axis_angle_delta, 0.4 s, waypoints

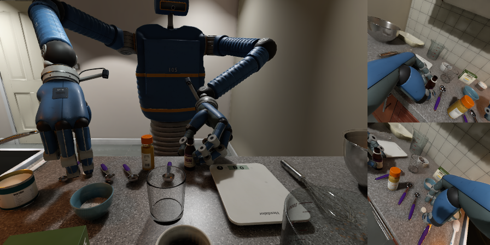R 852 -345 961, -1 0 -100, 97 24 -1, 44, tips 26 40 198, 42 110 199, 11 110 200, -18 65 106. L 849 -33 961, 50 -66 -56, -81 -58 -2, 38, tips 27 -41 198, 42 -104 199, 11 -105 199, -18 -68 92. Camera 1339 -153 1214, -94 17 -30, 18 98 1

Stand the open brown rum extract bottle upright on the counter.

right position: -0.5 -1.3 6.3; rotation: -0.14 0.98 0.12 0.2; gripper: 4.4; thumb: 0.0 0.0 0.0; index: 0.0 0.0 0.0; middle: 0.0 0.0 0.0; ring: 0.0 0.0 0.0
left position: -0.4 0.7 0.7; gripper: 7.6; thumb: -0.1 1.7 0.0; index: -0.1 -2.1 0.1; middle: 0.0 -2.1 0.1; ring: 0.0 0.3 1.4
